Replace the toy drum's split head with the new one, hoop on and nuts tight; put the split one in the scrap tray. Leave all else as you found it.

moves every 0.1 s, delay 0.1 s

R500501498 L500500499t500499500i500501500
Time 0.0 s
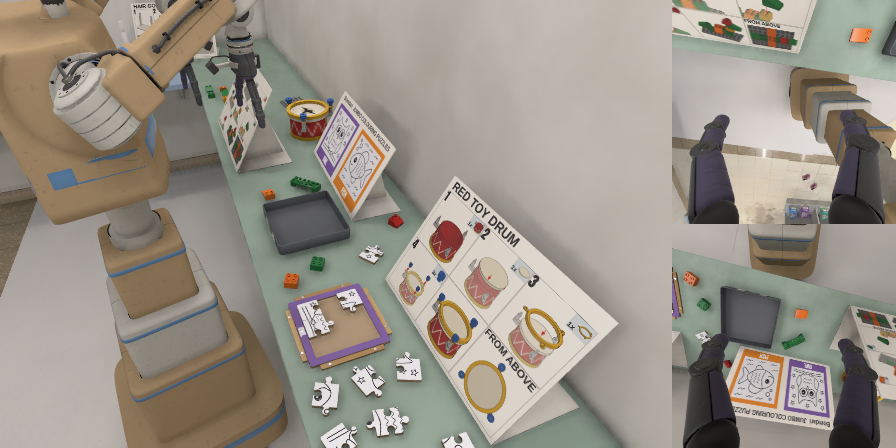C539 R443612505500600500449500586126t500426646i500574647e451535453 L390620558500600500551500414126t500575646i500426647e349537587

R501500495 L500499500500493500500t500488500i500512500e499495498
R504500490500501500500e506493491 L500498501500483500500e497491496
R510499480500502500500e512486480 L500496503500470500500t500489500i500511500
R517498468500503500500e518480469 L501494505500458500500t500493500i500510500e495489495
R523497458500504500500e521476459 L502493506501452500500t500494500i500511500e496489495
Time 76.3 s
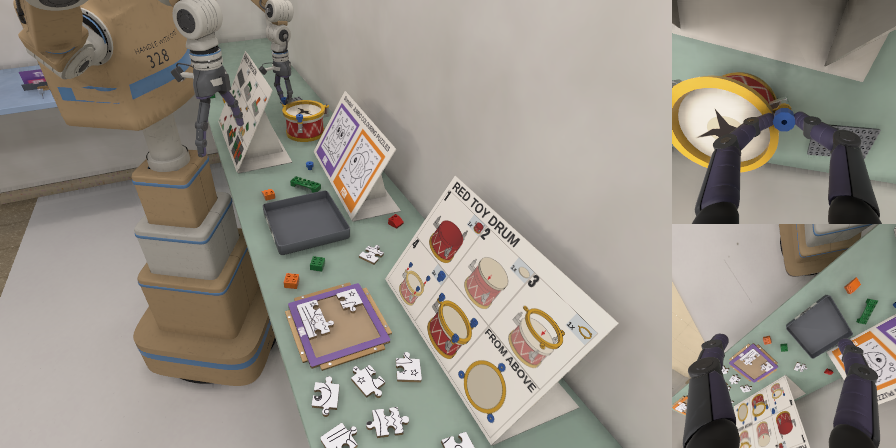C539 R435606462500600500536500593126t500426646i500574647e394523429 L447662643500600500433500574019t500519645i500483646e416568678

L499500500500442500500
L499500500500446500500e501498500
L499500500500464499500
hold
L499500499500498500500
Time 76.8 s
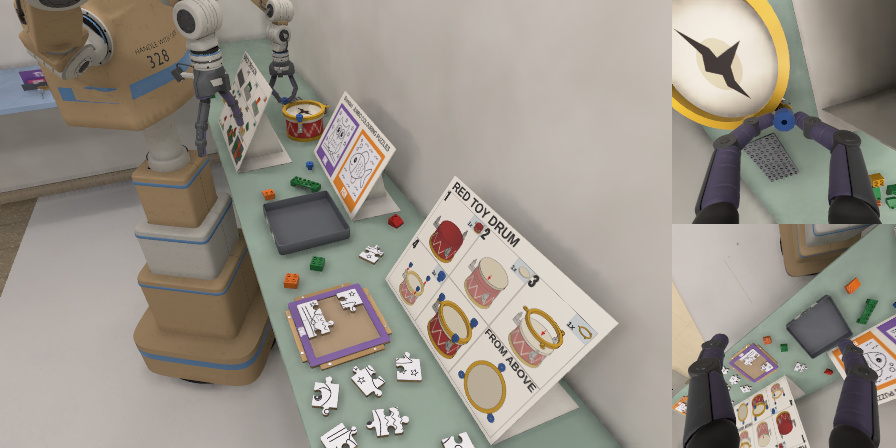C539 R435606462500600500536500593126t500426646i500574647e394523429 L447662643500600500401500489019t500519645i500483646e416568678

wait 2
Lt500491497i500513495
Lt500497499i500505499
Lt500501500i500499500
L499500500500505500500t500503500i500497500
L499499500500524500500t500504500i500496500
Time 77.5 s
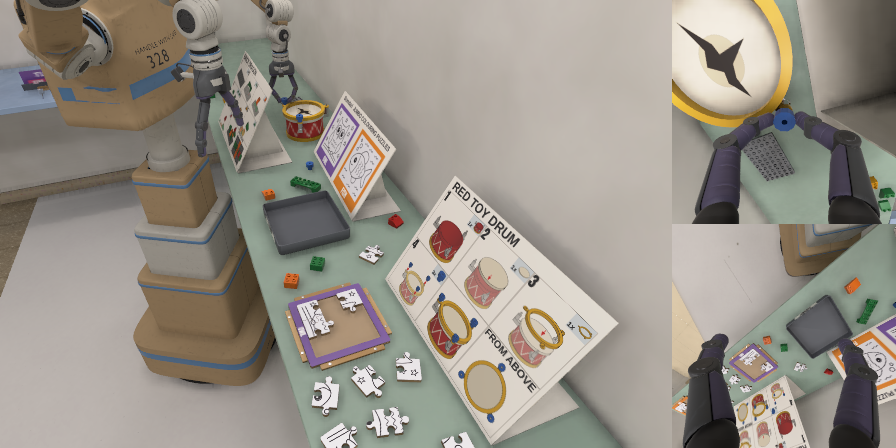C539 R435606462500600500536500593126t500426646i500574647e394523429 L447662643500600500401500488022t500520646i500481646e416568678

L499498500500545500500
L499499500500556500500i500497500
L499501500500559500500
L499501500500559500500t500501500i500498500
L499501500500559500500e501496500
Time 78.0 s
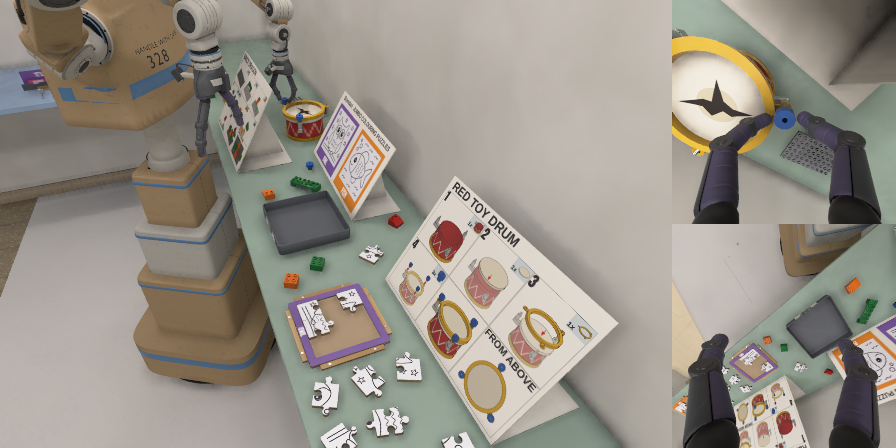C539 R435606462500600500536500593126t500426646i500574647e394523429 L447661643500600500419500559030t500524646i500478646e416568678

L499501500500559500500
L499501500500559500500i500499500
L499501500500558500500
L499500500500560500500
L499500500500558500500
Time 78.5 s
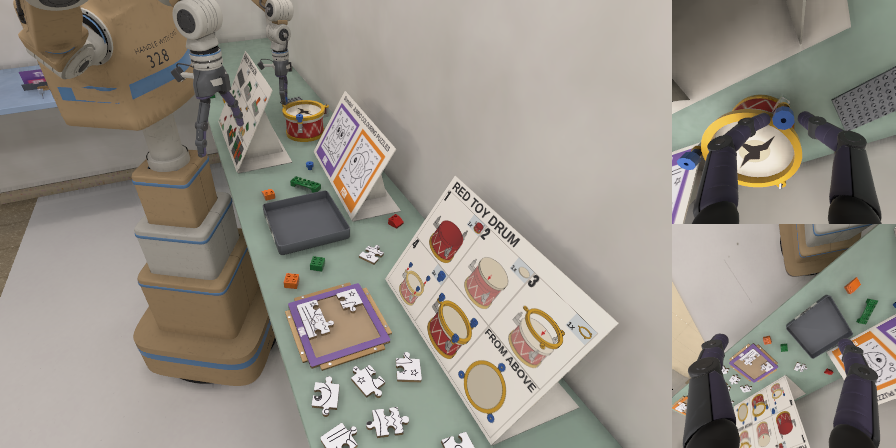C539 R435606462500600500536500593126t500426646i500574647e394523429 L447661643500600500512500599032t500525646i500476646e416567678

L499501499500559500500e501497500
L499501499500559499500
L499500499500559499500
L499500500500558500500
L499501501500559500500e503497499
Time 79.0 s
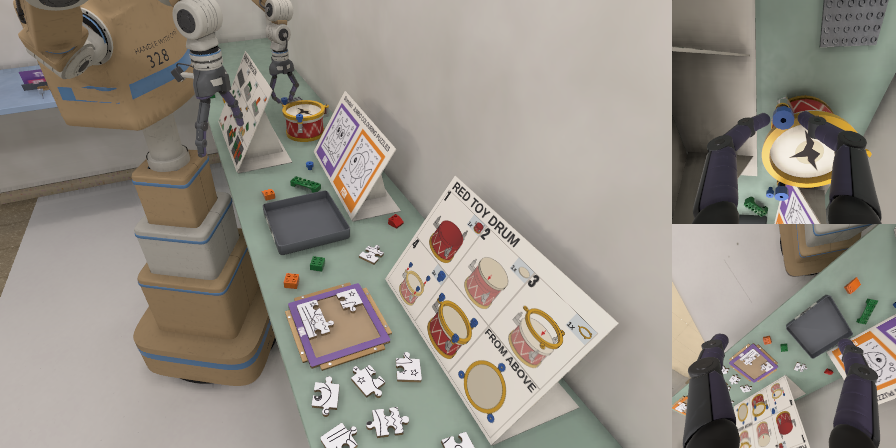C539 R435606462500600500536500593126t500426646i500574647e394523429 L447661643500600500592500538032t500525646i500476646e416567678

L499501500500559500500
L499501500500559500500
L499501500500559500500
L499501500500558499500
L499501499500559499500
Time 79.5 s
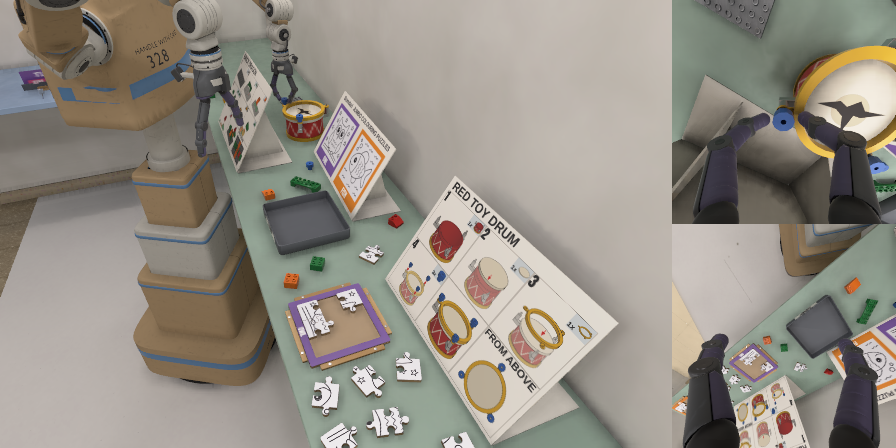C539 R435606462500600500536500593126t500426646i500574647e394523429 L447661643500600500578500438032t500525646i500476646e417566678

L499501499500559500500e503497499
L499502500500559500500
L499502500500555500500
L498502500500536500500
hold
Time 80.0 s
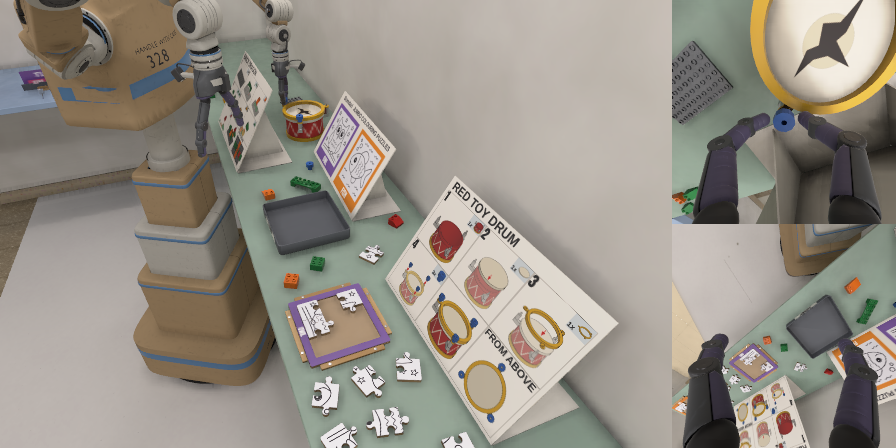C539 R435606462500600500536500593126t500426646i500574647e394523429 L447662643500600500486500401032t500525646i500476646e417566677

hold
hold
L499500500t500496500i500504500
hold
L499500500
L499500500500499500500t500496500i500504500
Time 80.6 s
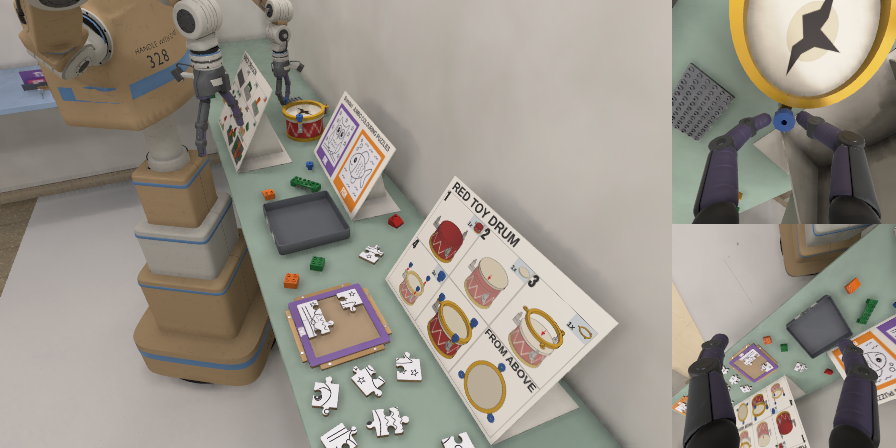C539 R435606462500600500536500593126t500426646i500574647e394523429 L447662643500600500474500403026t500521646i500479646e417566678

Li500504500
L499501500500495500500t500499500i500504500
L499501500500476500500t500498499i500503499
L499501500500455500500t500493498i500509497
L499501500500443500500t500488496i500516494e500499501
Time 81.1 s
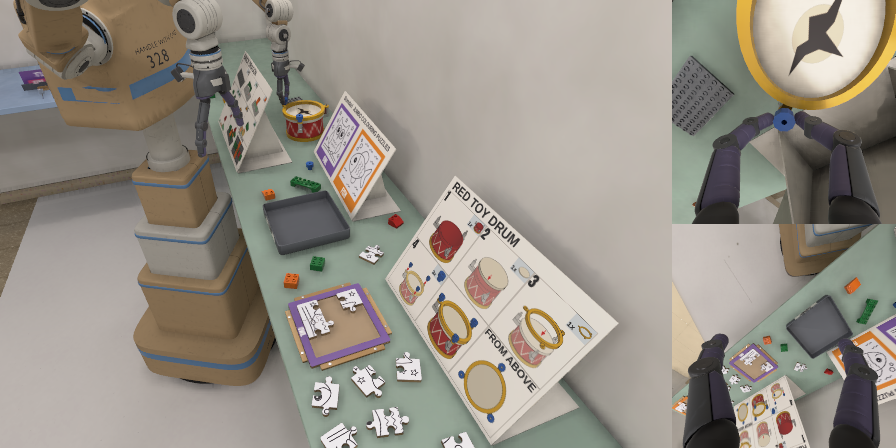C539 R435606462500600500536500593126t500426646i500574647e394523429 L447661643500600500488500401022t500520646i500481647e417566678

L499500500500442500500t500487495i500518493
L499500500500442500500t500487495i500518493
L499500500500441500500
L499500500501441500500
L499500500501442500500i500518493e502498500
